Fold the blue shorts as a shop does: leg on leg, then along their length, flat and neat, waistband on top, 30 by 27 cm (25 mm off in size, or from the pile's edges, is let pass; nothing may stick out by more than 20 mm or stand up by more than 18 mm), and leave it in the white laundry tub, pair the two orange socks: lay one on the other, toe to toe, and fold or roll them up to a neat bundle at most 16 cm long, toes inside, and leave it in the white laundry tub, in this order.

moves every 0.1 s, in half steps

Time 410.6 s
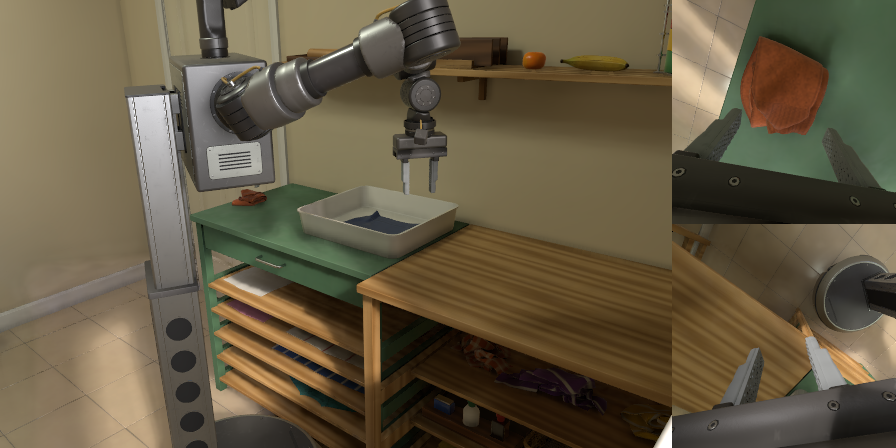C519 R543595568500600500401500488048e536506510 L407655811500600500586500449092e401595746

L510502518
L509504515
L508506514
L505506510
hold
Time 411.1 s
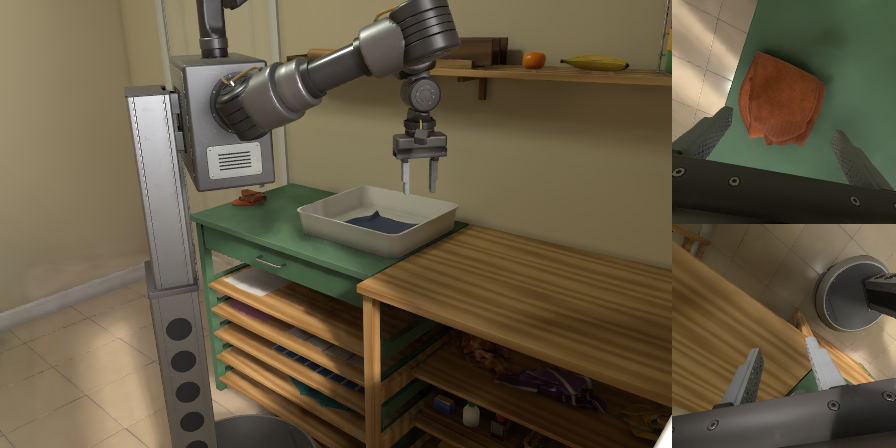C519 R543595568500600500401500488048e536506510 L409656815499600499586500449110e400592748

L502502501
hold
hold
L500504500501500498500
L497508501504500498500
L497512501504500498500
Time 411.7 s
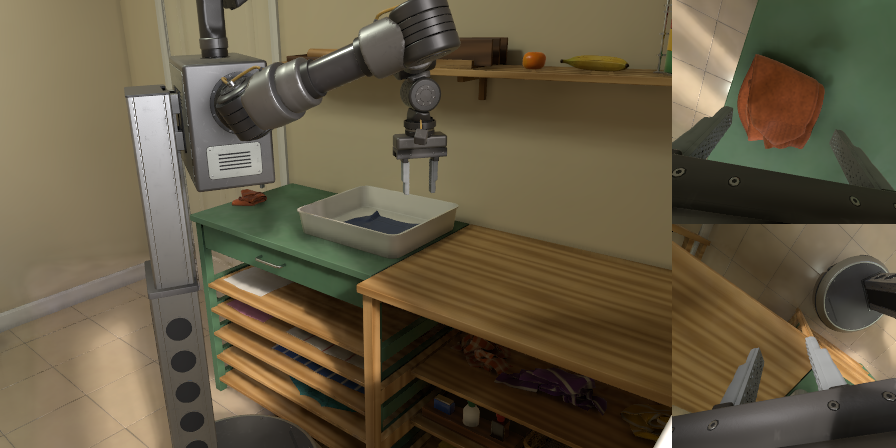C519 R543595568500600500401500488048e536506510 L409657816500600501586500449110e400592747

L497516501504500498500
L497516501504500498500
L497518501507500497500
L496518502507500497500
L497520501507500497500
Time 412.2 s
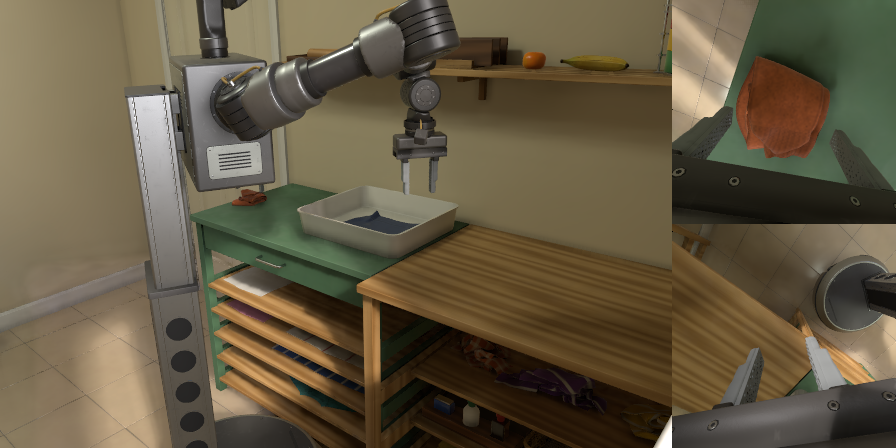C519 R543595568500600500401500488048e536506510 L408661816502600504586500449110e398595745

L497520501505500496500
L497520501505500496500e487504494
L498520503505500496500e487504494
L496520502507500497500e488508493
L497520501e490506494
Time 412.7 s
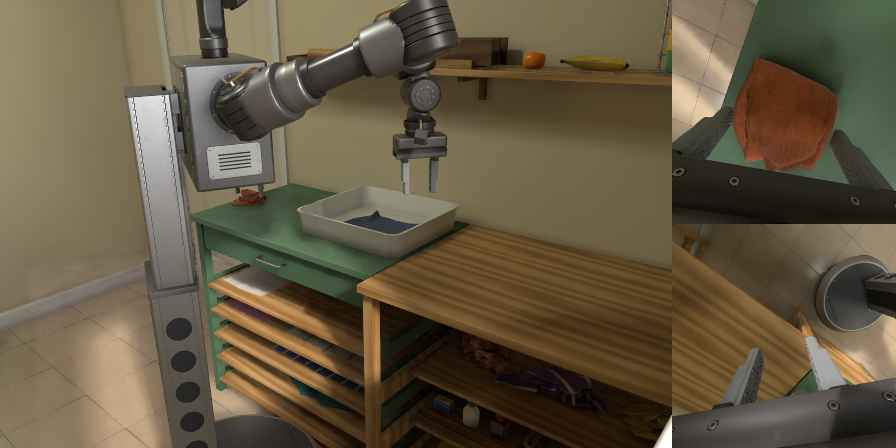C519 R542595568500600500401500488048e536506510 L408666816505599509586500449110e395597743

L494518501504500498500e490500496
L493518503e490494501
L492518505503500499500e492494502
L492516505e492492505
L494516501e495492504
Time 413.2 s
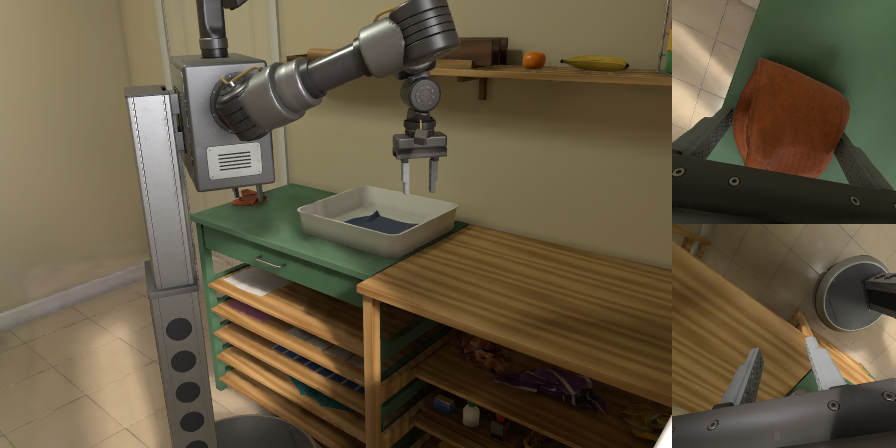C519 R542595568500600500401500488048e535506510 L407671817506599511586500449110e393596744

L497514501e499492506
L500512500e500492504
L499506502
hold
L500500500
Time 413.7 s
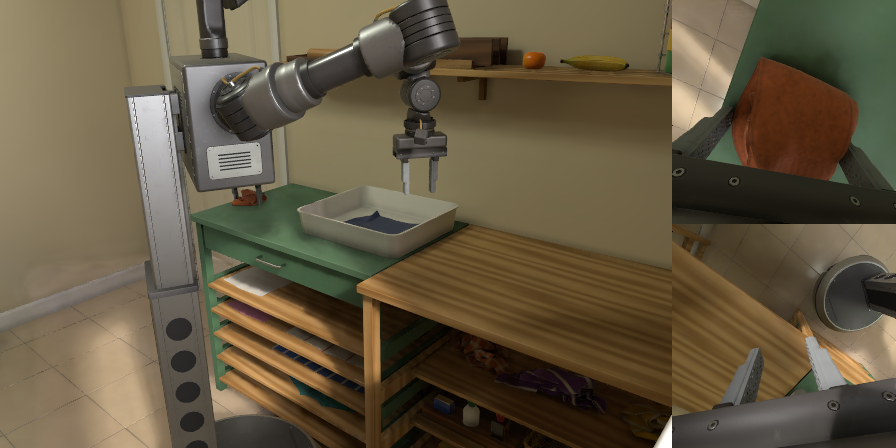C519 R543595568500600500401500488048e535506510 L406674817506599512586500449110e393594745

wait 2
L500502500
L500504500500500500493
L501504498
L502502497501500498488
L504502498
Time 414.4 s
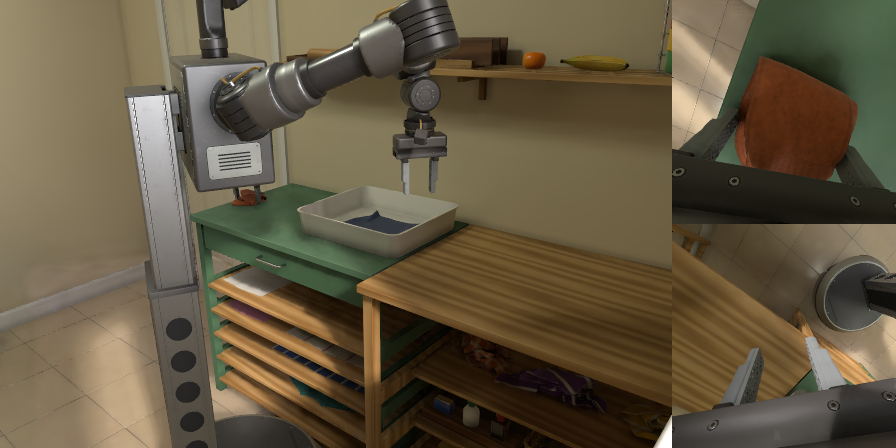C519 R542595568500600500401500488048e536506510 L406674817506599512586501449096e393595744

L504502498498500499493
L504502498
L505502496500500500492
hold
L504502498498500499493
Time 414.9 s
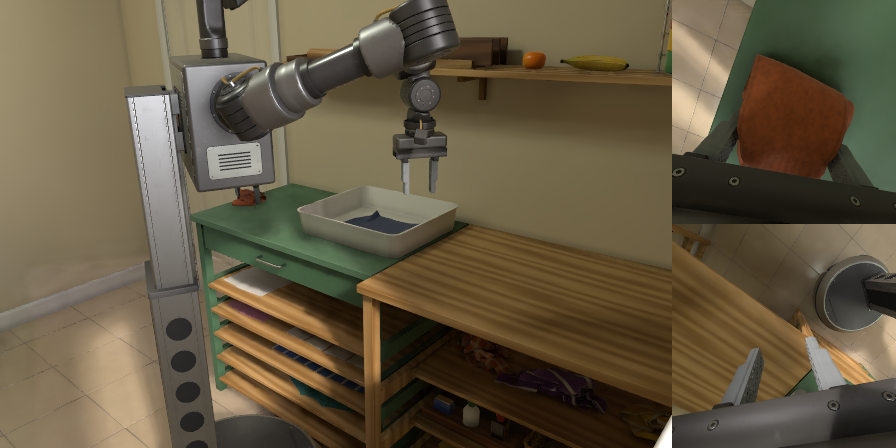C519 R542595568500600500401500488048e536506510 L407674817506599512586501449082e393596744

L504502498
L505502496498500499492
L505502496
L505504496501500498494
hold
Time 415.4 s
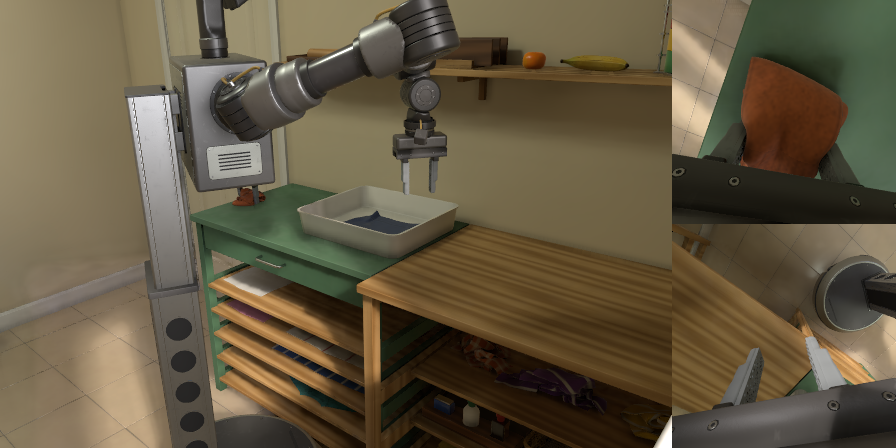C519 R542595568500600500401500488048e536506510 L407674817506599512586501449063e394596744

hold
L504504498498500499500
hold
hold
hold
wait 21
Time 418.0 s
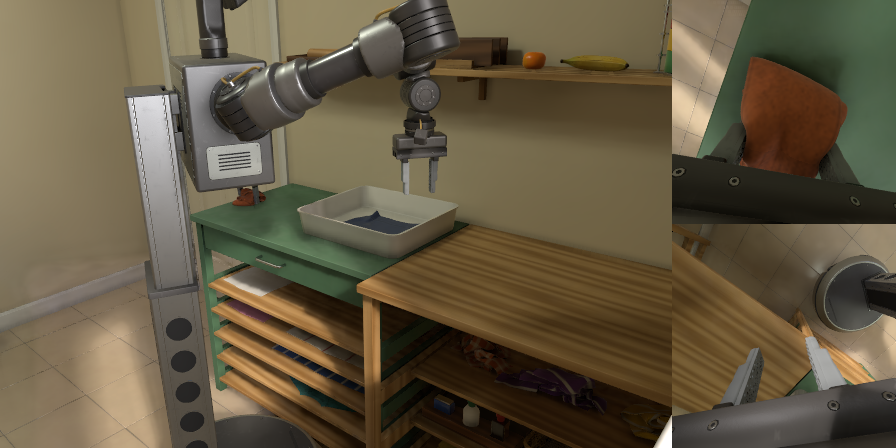C519 R542595568500600500401500488048e535506510 L408674816506599512586501449063e394596744

L502502497498500499494
L502500497498500499490
hold
L501500498500500500497
hold
